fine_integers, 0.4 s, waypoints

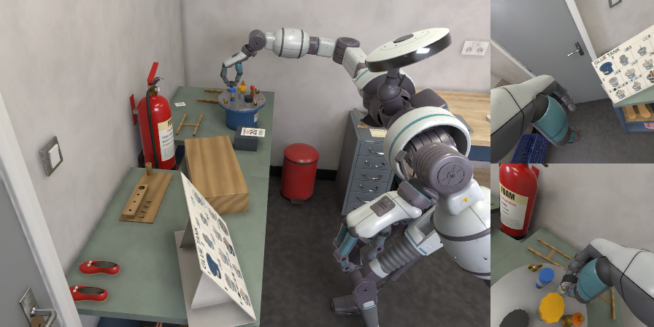R 628 -751 226, 1 0 -100, 98 -18 1, 13, tips 22 42 153, 34 75 154, 9 76 154. L 417 593 383, 0 0 -100, -97 -26 0, 40, tips 21 -27 153, 30 -88 155, 6 -88 154. Base. Camera 721 1152 1006, -8 -83 -56, -100 7 3
62832,-75116,22650,24091,20043,91,1304,2188,4183,15314,3407,7492,15440,940,7563,15414,41689,59326,38267,-24877,19151,-5,4035,2110,-2746,15323,2971,-8827,15452,598,-8815,15434,0,0,0

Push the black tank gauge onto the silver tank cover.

63007,-75232,21888,24102,20043,86,46,2293,5555,14899,3300,6899,15270,858,6927,15146,41702,59326,38266,-24966,19114,46,4063,2108,-2603,15323,2968,-8843,15455,601,-8818,15430,8,-5,-2
